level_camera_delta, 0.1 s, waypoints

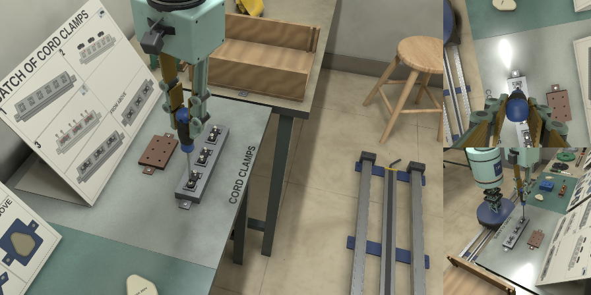R -63 513 575, 0 100 0, -82 0 58, 32. Camera 726, 0 71 70, 100 0 0

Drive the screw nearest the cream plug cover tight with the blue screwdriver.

R500502500501489500468
